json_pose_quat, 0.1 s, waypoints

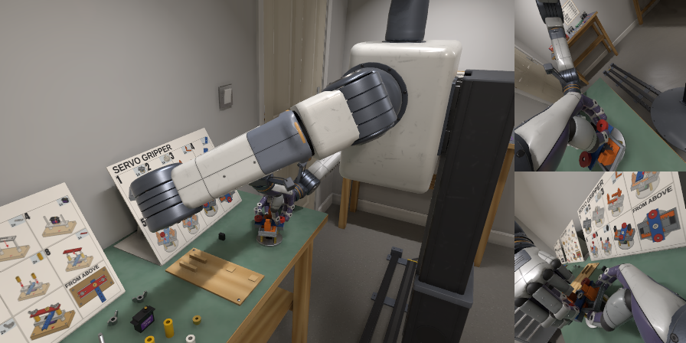R 366 -37 52, -36 89 -26, 93 37 -1, 47, tips 15 15 124, 24 77 125, 6 77 125, -10 43 56, -22 42 51. L 317 -6 78, 0 1 -100, 17 99 1, 16, tips 16 -32 124, 24 -63 125, 6 -62 125, -9 -40 58, -21 -39 53. Base. Camera -71 757 596, 48 -78 -39, -86 -52 -1
{"right": {"position": [0.366, -0.037, 0.052], "rotation": [0.506, -0.446, -0.656, -0.338], "gripper": 0.047, "thumb": [0.015, 0.015, 0.124], "index": [0.024, 0.077, 0.125], "middle": [0.006, 0.077, 0.125], "ring": [-0.010, 0.043, 0.056], "little": [-0.022, 0.042, 0.051]}, "left": {"position": [0.317, -0.006, 0.078], "rotation": [0.002, 0.084, 0.996, 0.003], "gripper": 0.016, "thumb": [0.016, -0.032, 0.124], "index": [0.024, -0.063, 0.125], "middle": [0.006, -0.062, 0.125], "ring": [-0.009, -0.040, 0.058], "little": [-0.021, -0.039, 0.053]}, "base": [0.000, 0.000, 0.000]}

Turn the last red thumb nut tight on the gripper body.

{"right": {"position": [0.366, -0.037, 0.051], "rotation": [0.505, -0.440, -0.660, -0.340], "gripper": 0.032, "thumb": [0.017, 0.029, 0.122], "index": [0.023, 0.070, 0.124], "middle": [0.005, 0.071, 0.124], "little": [-0.021, 0.041, 0.052]}, "left": {"position": [0.318, -0.007, 0.079], "rotation": [0.002, 0.484, 0.875, 0.001], "gripper": 0.001, "thumb": [0.015, -0.043, 0.121], "index": [0.023, -0.061, 0.124], "middle": [0.006, -0.056, 0.123], "little": [-0.021, -0.040, 0.052]}}
